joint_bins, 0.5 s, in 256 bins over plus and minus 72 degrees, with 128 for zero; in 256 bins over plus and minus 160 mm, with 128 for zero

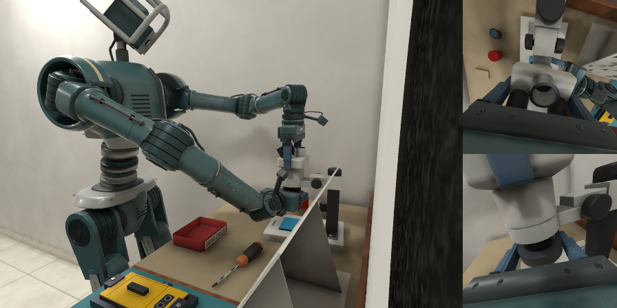R joints 71 11 -119 60 -126 -37 26, 549 108 127, 28 96 -10, 96 -28 0, 74. L joints 80 21 -75 74 78 -98 40, 547 104 228, 0 -1 -100, -18 -98 1, 96. Torso joints 492. Base. Camera 630 -758 418, -31 93 -18, 95 31 -2

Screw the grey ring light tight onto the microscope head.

128 128 128 129 128 129 127 164 128 129 128 129 128 129 126 199 128 128 128 128
